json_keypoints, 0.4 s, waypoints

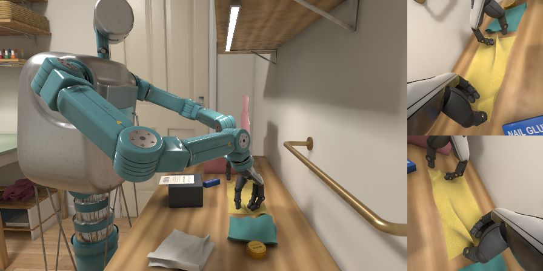R 566 -134 23, -21 -12 -97, 84 48 -24, 32, tips 15 23 124, 21 70 125, 4 70 125. L 547 77 23, -21 13 -97, -84 48 25, 32, tips 15 -23 124, 21 -70 125, 4 -70 126. Base. Camera 481 -845 378, -6 98 -19, 100 6 0
{"right": {"points": [590.8, -119.8, 139.5, 544.0, -147.1, 29.2, 588.0, -121.8, 16.7], "thumb": [14.9, 22.9, 124.4], "index": [20.9, 70.3, 125.4], "middle": [4.1, 70.1, 125.1]}, "left": {"points": [571.9, 61.9, 139.3, 524.7, 89.8, 29.4, 568.8, 64.4, 16.5], "thumb": [15.0, -22.7, 124.5], "index": [20.7, -70.0, 125.3], "middle": [3.8, -70.3, 125.5]}, "base": [0.0, 0.0, 0.000]}

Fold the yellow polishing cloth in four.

{"right": {"points": [577.4, -128.6, 232.4, 558.9, -147.8, 112.5, 595.8, -110.8, 112.3], "thumb": [14.6, 23.4, 124.2], "index": [20.8, 70.7, 124.9], "middle": [4.2, 70.2, 125.0]}, "left": {"points": [541.4, 70.7, 231.8, 522.6, 90.2, 112.0, 559.6, 53.3, 111.6], "thumb": [15.3, -23.3, 124.6], "index": [20.6, -69.9, 125.4], "middle": [3.8, -70.2, 125.6]}, "base": [-0.1, -0.1, 0.000]}
